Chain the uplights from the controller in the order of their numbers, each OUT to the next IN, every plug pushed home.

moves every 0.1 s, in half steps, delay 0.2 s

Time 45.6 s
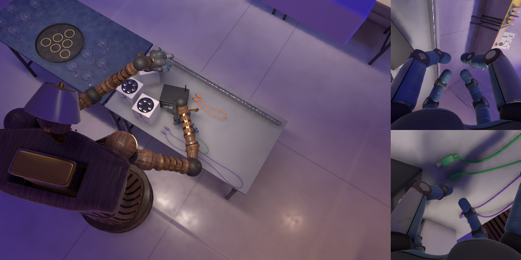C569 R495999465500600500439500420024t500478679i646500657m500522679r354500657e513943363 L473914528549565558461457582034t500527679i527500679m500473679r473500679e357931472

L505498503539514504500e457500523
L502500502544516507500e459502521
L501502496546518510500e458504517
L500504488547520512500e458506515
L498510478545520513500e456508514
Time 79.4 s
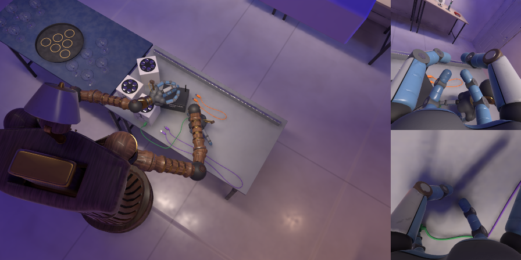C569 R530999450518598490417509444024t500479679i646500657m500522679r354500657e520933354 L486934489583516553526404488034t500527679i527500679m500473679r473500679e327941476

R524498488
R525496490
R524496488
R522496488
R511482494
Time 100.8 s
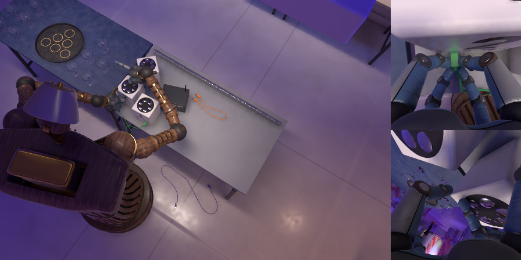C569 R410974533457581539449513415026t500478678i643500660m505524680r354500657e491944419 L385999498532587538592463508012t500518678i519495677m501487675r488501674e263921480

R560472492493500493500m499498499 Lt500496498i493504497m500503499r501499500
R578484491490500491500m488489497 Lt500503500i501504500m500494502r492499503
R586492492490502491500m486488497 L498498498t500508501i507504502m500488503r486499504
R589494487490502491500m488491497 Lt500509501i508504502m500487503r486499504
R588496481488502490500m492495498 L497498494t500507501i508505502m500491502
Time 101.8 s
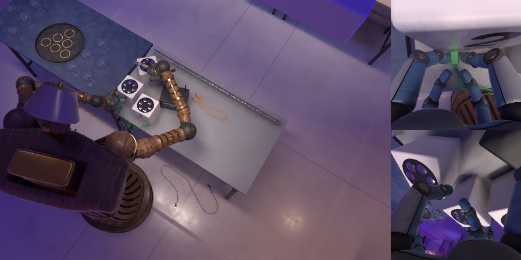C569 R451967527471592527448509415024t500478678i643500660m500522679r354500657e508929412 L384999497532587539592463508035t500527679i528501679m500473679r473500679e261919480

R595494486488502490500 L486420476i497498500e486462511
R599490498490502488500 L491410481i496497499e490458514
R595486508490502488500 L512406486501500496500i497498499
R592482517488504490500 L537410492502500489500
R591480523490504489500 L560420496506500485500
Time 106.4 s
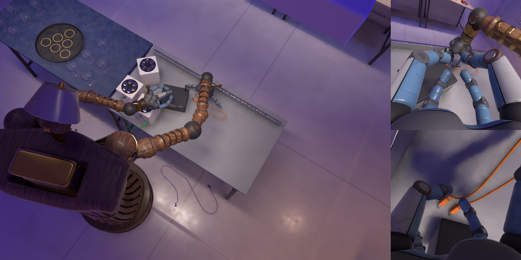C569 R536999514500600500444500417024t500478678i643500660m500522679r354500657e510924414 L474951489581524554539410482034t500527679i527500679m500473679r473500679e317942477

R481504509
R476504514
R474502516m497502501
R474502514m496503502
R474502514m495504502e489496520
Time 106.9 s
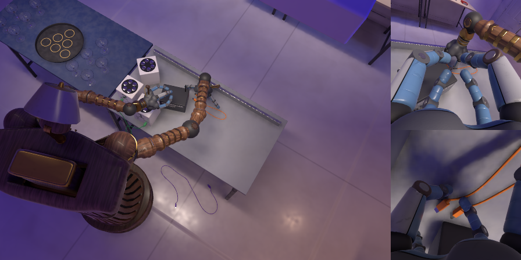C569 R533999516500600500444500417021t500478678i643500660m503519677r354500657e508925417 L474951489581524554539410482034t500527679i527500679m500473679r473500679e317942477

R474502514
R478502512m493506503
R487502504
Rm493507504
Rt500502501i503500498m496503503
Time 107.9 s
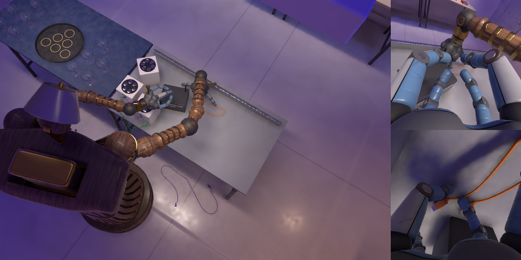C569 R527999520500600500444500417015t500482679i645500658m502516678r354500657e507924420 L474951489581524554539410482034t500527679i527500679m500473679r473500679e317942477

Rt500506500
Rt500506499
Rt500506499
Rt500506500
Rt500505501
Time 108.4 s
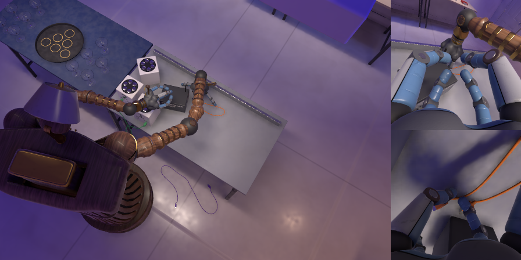C569 R527999520500600500444500417006t500492679i646500657m502517677r354500657e507924420 L474951489581524554539410482034t500527679i527500679m500473679r473500679e317942477

Rt500504501m498500501
Rt500505496i497500503m498493497r503500503
Rt500501500i501500500m498498502r501500500
Rt500504498i499500501m498498499r501500501
Rt500509496i496500503m498491495r503500503
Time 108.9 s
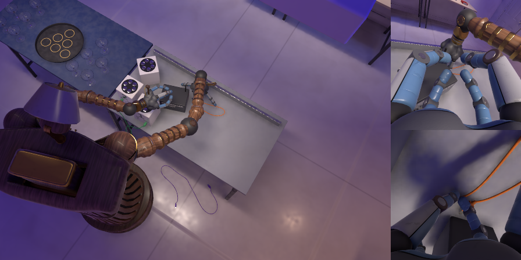C569 R527999520500600500444500417000t500499678i645500658m502516677r355500658e507924420 L474951489581524554539410482034t500527679i527500679m500473679r473500679e317942477

Rt500502499i500500499m498500500r497500497
Rt500505497i501500499m498492497r499500499
Rt500510494i501500500m498485493r503500502
R500502498t500513492i496500503m498482490r508500506
R512502490500504500500t500513492i493500505r508500506
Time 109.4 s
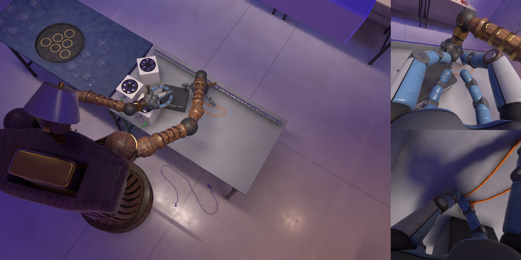C569 R527999520500600500444500417000t500500679i640500663m502515677r356500659e507924420 L474951489581524554539410482034t500527679i527500679m500473679r473500679e317942477

R527500479502508500500i492500506r508500506
R536502472502510498500i492500505r508500505
R539502469500510498500i492500505r508500505
R539502469500510500500i494500504r508500505
R539504469500510500500i493500504r508500505
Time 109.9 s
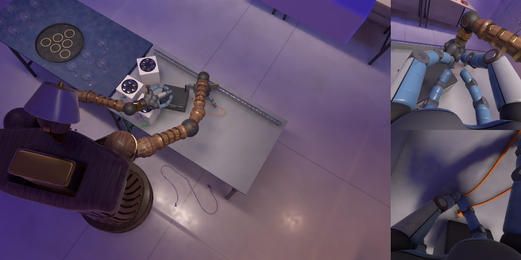C569 R533999516500600500440500420000t500500679i630500670m501513676r369500668e509925416 L474951489581524554539410482034t500527679i527500679m500473679r473500679e317942477

R536506472500508498500r508500505
R531506477500508498500i498500501r507500504
R517506483t500505495i506500496m500490494r498500499
R507506491t500491499i515500490m500500499r484500490
Rt500480500i516500489m500508502r478500485
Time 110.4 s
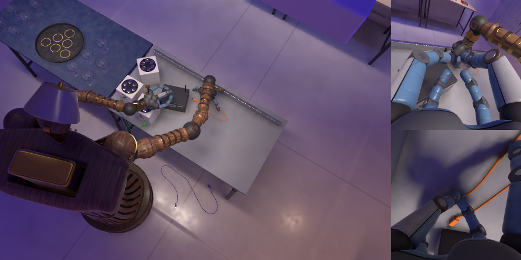C569 R543999511500600501433500425000t500500679i623500674m500513676r379500675e511925413 L474951489581524554539410482034t500527679i527500679m500473679r473500679e317942477

Rt500481501i516500489m500510504r481500486
Rt500484501i512500491m501512505r488500490
Rt500490501m502513506r494500495
Rt500492502m502514507
R497500494m503515507
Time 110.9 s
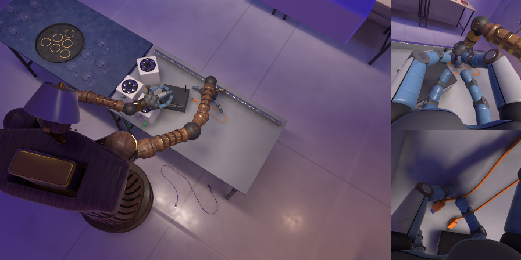C569 R544999510500600501433500425015t500480678i645500659m498515675r356500659e511925413 L474951489581524554539410482034t500527679i527500679m500473679r473500679e317942477

R495486495m503516508
R493470497t500500501m503516507
R488458504t500504500m502511505e507480507
R484454511m500497499e506476513
R482458513t500503499m499492497
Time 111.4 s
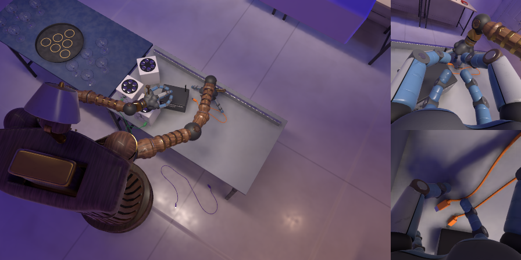C569 R543999510500600500433500425036t500474680i645500659m501530682r354500657e513923411 L474951489581525554539410482034t500527679i527500679m500473679r473500679e317942477

R482468513m498491496
R489480508
R494492501
hold
hold
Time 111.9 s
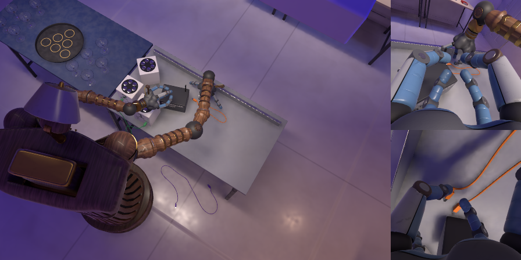C569 R540999513500600500433501425025t500478679i645500659m500523679r354500657e513920412 L474951489581524554539410482034t500527679i527500679m500473679r473500679e317942477

R485504507504496497500
R470512517505490495500
R465518520505488495500
R465518520507488495500
R468518517507490495500
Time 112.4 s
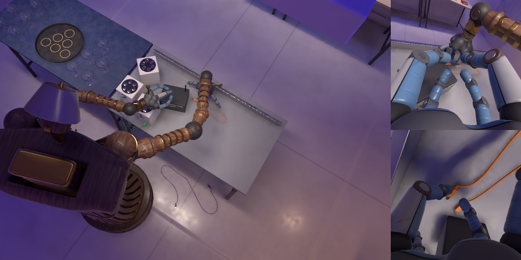C569 R535999517503600503438504422025t500478679i645500659m500522679r354500657e512922413 L474951489581524554539410482034t500527679i527500679m500473679r473500679e317942477

R472518515507490495500
R479520510
R490522504502498498500
R496520501
R496518499
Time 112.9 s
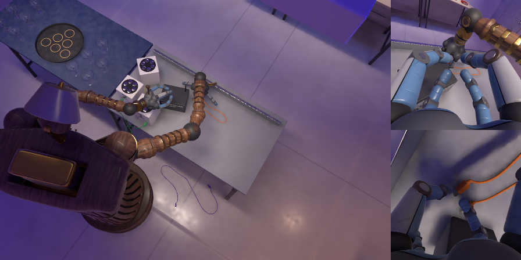C569 R529999520506600508444510418025t500478679i645500659m500522679r354500657e510926413 L474951489581524554539410482034t500527679i527500679m500473679r473500679e317942477

hold
R497502496
Rt500503500m500500501
Rt500505500m500498501
Rt500505500m500498501
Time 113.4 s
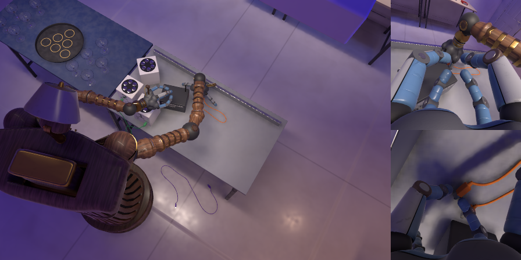C569 R529999520505600508444510418021t500478679i645500659m500519678r354500657e509927413 L474951489581524554539410482034t500527679i527500679m500473679r473500679e317942477

Rt500505500m500497501
Rt500505500m500497501
Rt500505500m500497501
Rt500505500m500497501
Rt500501500m500501501
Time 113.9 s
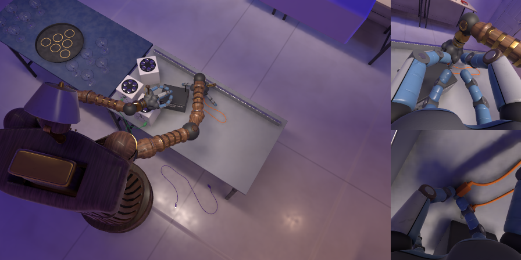C569 R529999520506600508444510418007t500486679i645500659m500513678r354500657e509927413 L474951489581524554539410482034t500527679i527500679m500473679r473500679e317942477

Rt500506496i500501500m500494496r502500502
Rt500511492i496500503m500487491r507500506
Rt500514491i492500507m500482488r507500506
Ri490500508r508500506
Ri493500505m500484490r508500506
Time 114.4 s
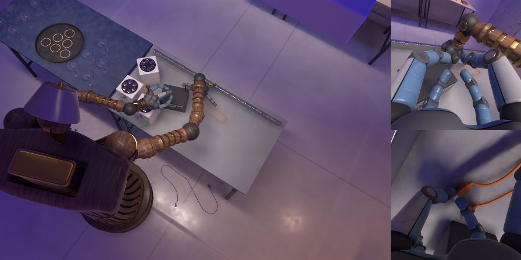C569 R529999520506600508444510418002t500488678i639500664m500511677r359500662e509927413 L474951489581525554539410482034t500527679i527500679m500473679r473500679e317942477

Ri494500504r508500506
Ri495500503r508500505
R498494498i494500504r508500505
R498478498i493500504r508500505
R500458498502500502500r508500505
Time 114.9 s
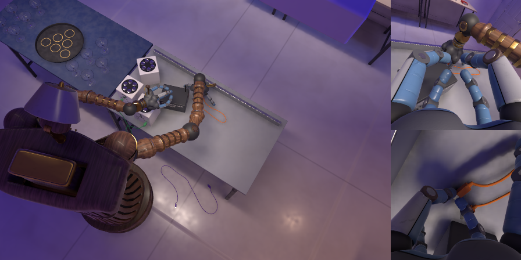C569 R529999520506600508444510418002t500489678i629500671m500510677r371500670e509927413 L474951489581524554539410482034t500527679i527500679m500473679r473500679e317942477

R501442492507506505500r509500505e521484482
R499436484512514512500i496500502r506500503
R494432475520522525500
R488428465526530534500i496500502r503500501
R485428462529534540500
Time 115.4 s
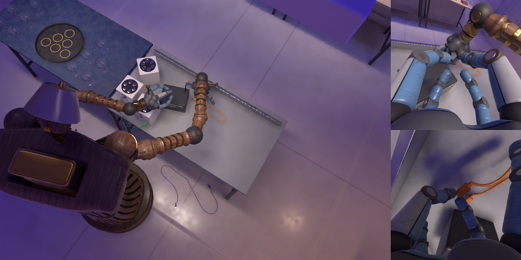C569 R529999518497598518435511425002t500489678i622500675m500510677r381500676e515927402 L474951489581524554539410482034t500527679i527500679m500473679r473500679e317942477

R484432464527534542500i497500501r503500501 L500498498
R482436465524532545500e488542431 L515500495
R480436467522530547500i497500501e481542436 L533500490
R482436466522530549500e475546445 L554502485
R482436465521528551500e470546452 L568502482502500500500
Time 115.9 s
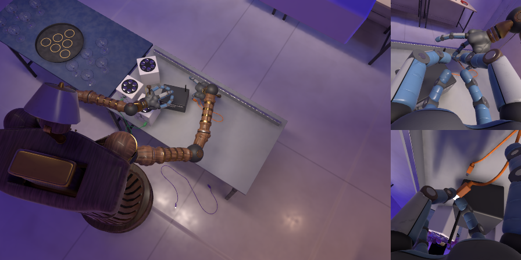C569 R524984509471585544413496451002t500489678i617500676m500510677r384500677e514939378 L478951488581525553539410482034t500527679i527500679m500473679r473500679e321942477

R484436464519524554500 L574508483
R484436464517522556500 L571512488502502500500
R482438466516520556500 L559520498
R483442468513516553500 L546526507
R486452474509512543500e476524488 L534524509
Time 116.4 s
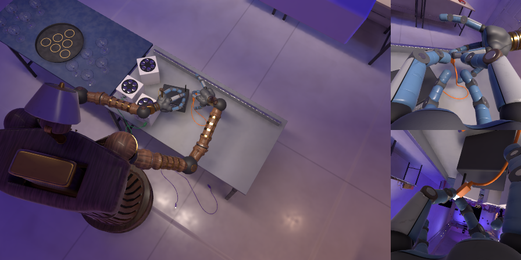C569 R520966500449555566415458469002t500489678i617500677m500510677r384500677e505952366 L498955486581524553539410481034t500527679i527500679m500473679r473500679e339939474

R489464482508508533500e485514492 L524518508
R492480489505502519500 L511510504
hold
L498498498
hold
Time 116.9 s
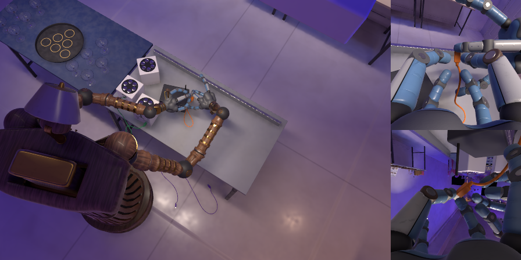C569 R518958496441538571426439472002t500489678i616500677m500510677r385500677e500956363 L504960488581524553539410481034t500527679i527500679m500473679r473500679e345939472

hold
hold
hold
R498498500 L495498497
hold
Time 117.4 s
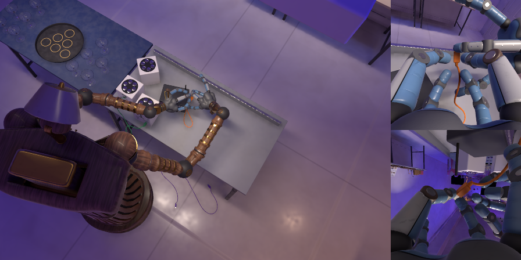C569 R518958496441538571426439471002t500489678i616500677m500510677r385500677e500956363 L504960488581524553539410481034t500527679i527500679m500473679r473500679e345939472

R496498499
hold
L498496498
hold
hold
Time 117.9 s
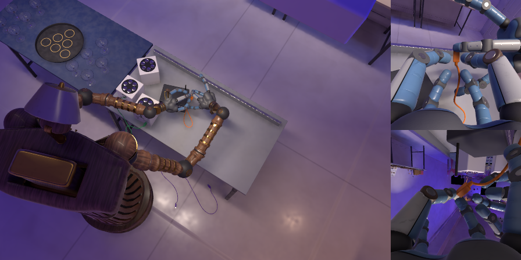C569 R518958497441538571426439471002t500489678i616500677m500510677r385500677e500956363 L504960488581524553539410481034t500527679i527500679m500473679r473500679e344939472

hold
hold
hold
L510508498505502491500
L520518499511506482500
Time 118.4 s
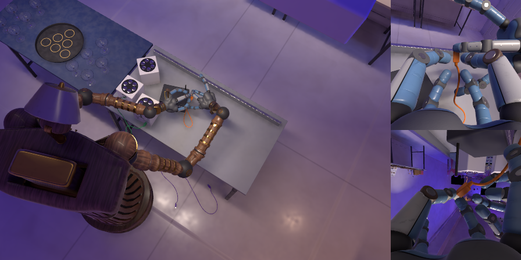C569 R518958497441538571426439471002t500489678i616500677m500510677r385500677e500956363 L504960488581524553539410481034t500527679i527500679m500473679r473500679e345939472

L524522500511510480500
L521520505505512483500
L514518510501514492500
L506514513498512498500
L506508511495506507500
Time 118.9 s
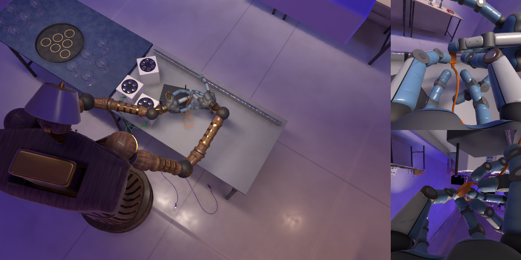C569 R518958496441538571426439471002t500489678i616500677m500510677r385500677e500956363 L511965489588510546525407473034t500527679i527500679m500473679r473500679e345945466

L507506505494500515500
L504502501
hold
L498498498500500502500
hold
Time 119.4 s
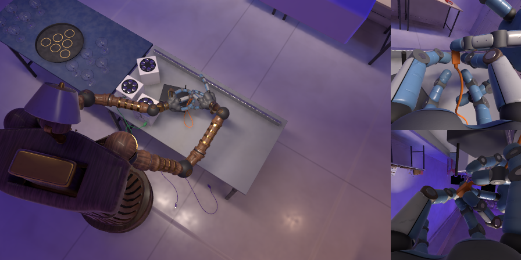C569 R518958497441538571426439471002t500489678i617499677m500510677r385500677e500956364 L512967491588517544530408476034t500527679i527500679m500473679r474501679e347940470

Lr499498500
hold
hold
hold
Lr499498501
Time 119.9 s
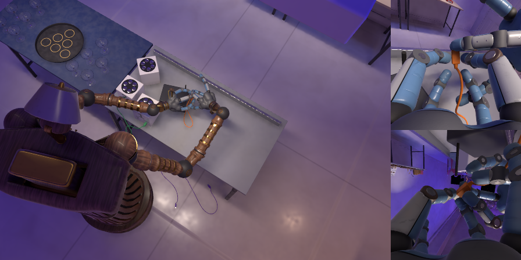C569 R518958497441538571426440471002t500489678i617499677m500510677r385500677e500956364 L512967491588518544531408476034t500527679i527500679m500473679r474500678e347939470

hold
hold
hold
Lr499498500
hold
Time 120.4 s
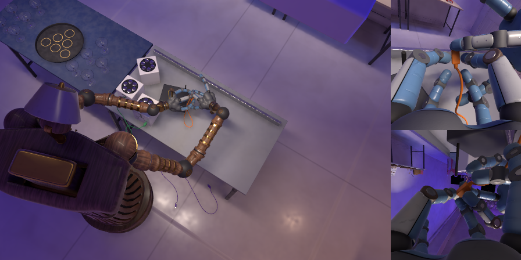C569 R518958497441538571426440471002t500489678i617499677m500510677r385500677e500956363 L512967491588518544531408476034t500527679i527500679m500473679r474500679e347939470

Lr498498500
L498498498500498500500t500496500i496500500m500504500r503499500
L498500500502494502500t500497499i496500499m500504499r504500499
L500500500503492504500t500498500i499500500m500501500r501500500
L500500502503490504500i499500500m500501500r501500500
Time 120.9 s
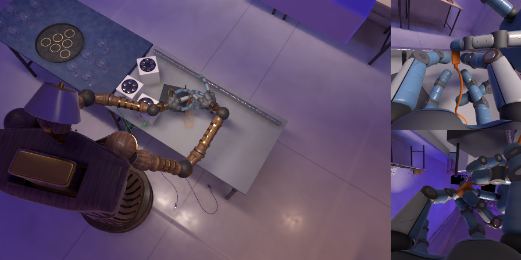C569 R518958497441538571426440471002t500489678i617499677m500510677r385500677e500956363 L512967491587519546532408476029t500524679i525500679m500475679r476500679e348939470

L498500502503490504500t500496498i494500498m500505498r504500498
Lt500492496i489500495m500511495r510499495
Lt500490495i486500493m500514493r512499494
Lm500510495r508499496
Lt500492496i489502494r505500497
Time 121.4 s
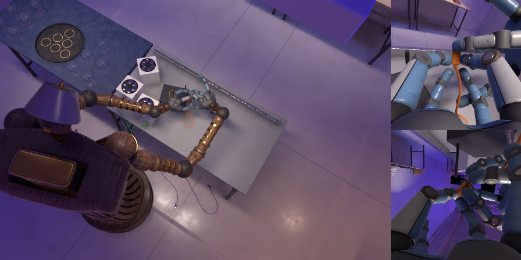C569 R518958497441538571426439471002t500488678i617499677m501510677r385500677e500956364 L513967492584520551536410477017t500522678i521499677m500485674r485500674e351938469

Lt500492496i489502494
Lr503500499
hold
hold
hold
